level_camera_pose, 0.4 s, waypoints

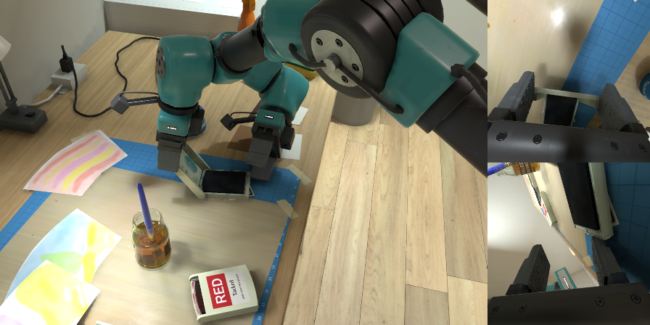R 33 635 731, -30 40 -86, 14 92 38, 56. L -131 590 731, -18 98 1, 7 0 100, 81. Camera 1434, 0 65 76, 100 -1 0
R508659433470540414514592538056 L467648433482598501507500600081

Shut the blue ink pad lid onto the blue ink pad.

R508659433470540414514591538056 L478645432497600500507500600079
